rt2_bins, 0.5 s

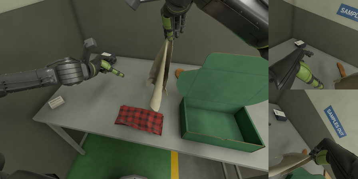R 536 -15 418, 22 -22 -95, 96 22 17, 0, tips 13 45 123, 22 49 125, 3 48 126, -12 47 121, -27 49 109. L 516 184 272, 48 -67 -57, -81 -58 0, 96, tips 15 12 123, 24 -106 124, 6 -106 125, -10 -40 67, -21 -39 60. Base. Head 12 47. Camera 101 18 596, 67 14 -73, 21 -98 0

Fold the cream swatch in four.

0 128 128 128 128 128 128 254 128 128 128 128 128 128 128 128 128 128 128 128 128 128 128 125 112 112 108 116 125 57 128 115 129 128 139 129 128 138 128 128 128 128 128 128 128 128 128 128 128 128
